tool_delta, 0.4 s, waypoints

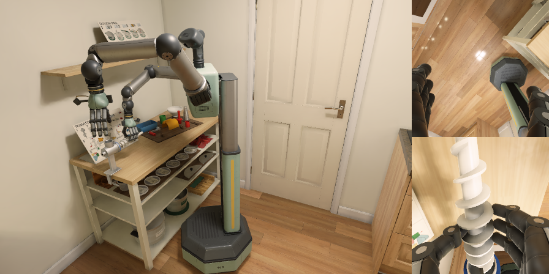R -557 727 1587, -8 98 -16, 87 -1 -49, 33, tips 0 -25 145, 23 23 146, 0 25 147, -23 22 146. L -449 398 1009, 0 100 0, -9 0 100, 126, tips 0 76 145, 23 -74 147, 0 -74 147, -23 -74 147. Base. Camera 886, -2 42 91, 100 5 0

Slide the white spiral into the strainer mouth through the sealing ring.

R496500500500500500485t500525490i500484495m500485495r500487496 L500500500500500500500 B500500500
